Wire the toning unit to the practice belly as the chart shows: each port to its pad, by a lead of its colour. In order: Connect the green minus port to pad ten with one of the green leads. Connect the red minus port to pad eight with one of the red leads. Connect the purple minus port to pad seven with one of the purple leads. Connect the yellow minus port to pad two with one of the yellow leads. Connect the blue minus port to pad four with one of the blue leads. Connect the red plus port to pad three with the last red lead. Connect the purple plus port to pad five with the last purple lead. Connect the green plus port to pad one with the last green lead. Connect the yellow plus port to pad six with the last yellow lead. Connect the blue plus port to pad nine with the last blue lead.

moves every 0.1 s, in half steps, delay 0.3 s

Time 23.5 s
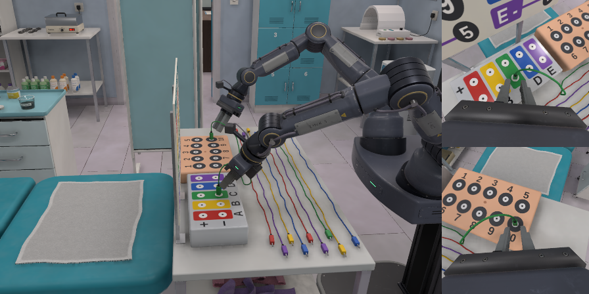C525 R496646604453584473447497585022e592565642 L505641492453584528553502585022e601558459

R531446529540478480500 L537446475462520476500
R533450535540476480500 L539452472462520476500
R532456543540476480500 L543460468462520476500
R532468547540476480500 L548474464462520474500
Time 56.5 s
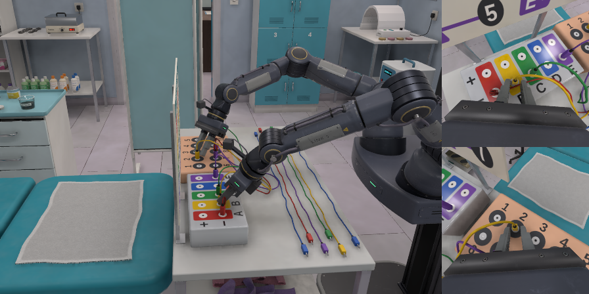C525 R482651560459582459429500571022e571585623 L503647482449582525544500590022e601563453

R547428551535484487500 L542438480470520479500
R551440559542482484500 L544440478464520474500
R556450568544480484500 L550444477462520472500
R559464574544480484500 L557454473462522472500
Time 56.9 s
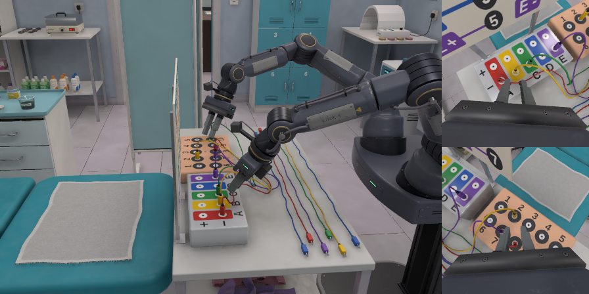C525 R490636569465588468425494566022e577573626 L511635478456588519550507586022e608555455

R563474576544482484500e520470498 L563464472460522472500
R563484578544482484500 L567476472460522472500
R563490578544480482500 L569488472462522472500
R561496578544480482500 L569500470462522474500
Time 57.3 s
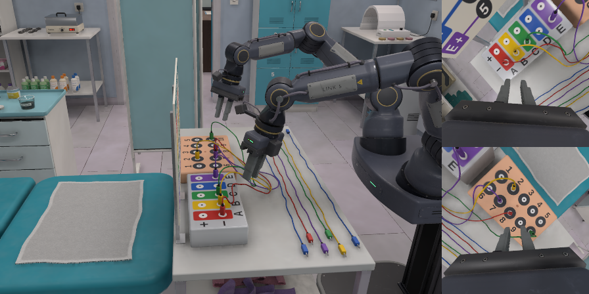C525 R502626583478597494415484551022e583562624 L522624472476597498566518573022e611548461

R561500578544482484500 L569510470462524474500e505492511
R561506578546480484500 L567518472460524472500
R557512576544480484500 L561526474462522472500
R557522576544482484500 L555538473460522472500
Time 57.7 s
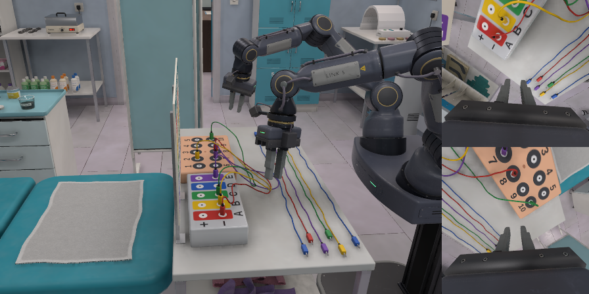C525 R515625600489597523407481532022e588556625 L536623466492596473580522555022e614544466

R555530574544482484500 L547546474462522474500
R552540569544480484500e496504502 L540554478462522474500
R544548564544480484500e484514500 L534560481462522474500
R537556556542482486500 L526560484464520474500
